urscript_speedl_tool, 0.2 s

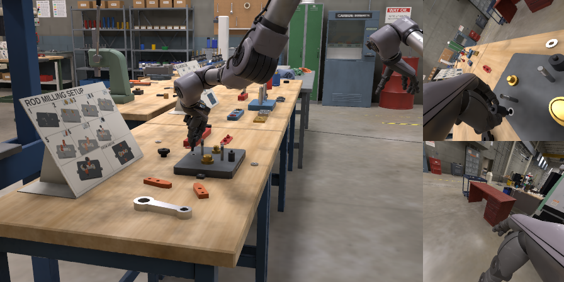R 639 199 1492, -3 94 34, 96 -7 26, 96, tips 15 -12 123, 26 105 124, 5 106 125, -16 106 122, -40 102 103. L -62 357 1410, -28 95 15, -49 0 -87, 14, tips 15 -32 124, 22 -62 125, 5 -59 125, -12 -41 57, -27 -38 52. Base. Camera 440, 0 25 97, 100 0 0

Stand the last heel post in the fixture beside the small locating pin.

speedl(in_tool([0.000, 0.000, 0.000, 0.00, 0.00, 0.00]), a=5) # right
rq_move(0) # right
set_thumb([0.000, 0.000, 0.000]) # right
set_index([0.000, 0.000, 0.000]) # right
set_middle([0.000, 0.000, 0.000]) # right
set_ring([0.000, 0.000, 0.000]) # right
set_little([0.000, 0.000, 0.000]) # right
speedl(in_tool([0.009, -0.009, 0.010, 0.00, 0.00, 0.00]), a=5) # left
rq_move(255) # left
set_thumb([0.000, 0.000, 0.000]) # left
set_index([0.000, 0.000, 0.000]) # left
set_middle([0.000, 0.000, 0.000]) # left
set_ring([0.000, 0.000, 0.000]) # left
set_little([0.000, 0.000, 0.000]) # left
set_base([0.000, 0.000, 0.00])
